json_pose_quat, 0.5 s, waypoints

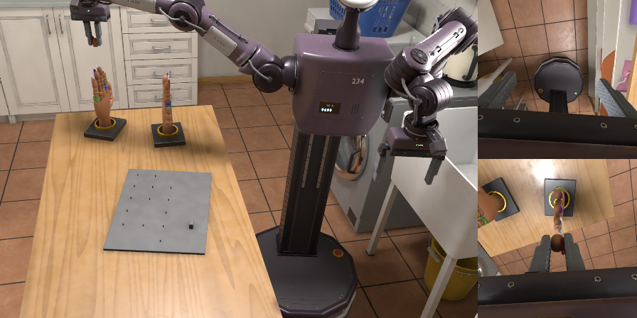R -63 -784 1218, 1 3 -100, -6 -100 -3, 18. L 538 61 1184, 0 0 -100, 0 -100 0, 110. Base. Camera 1379 -353 1829, -81 3 -59, 0 100 6
{"right": {"position": [-0.063, -0.784, 1.218], "rotation": [0.015, -0.999, 0.029, -0.005], "gripper": 0.018}, "left": {"position": [0.538, 0.061, 1.184], "rotation": [0.001, -1.000, 0.000, 0.001], "gripper": 0.110}, "base": [0.000, 0.000, 0.000]}

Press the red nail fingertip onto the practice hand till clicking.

{"right": {"position": [-0.090, -0.778, 1.147], "rotation": [0.017, -0.996, 0.084, -0.004], "gripper": 0.000}, "left": {"position": [0.538, 0.060, 1.184]}}
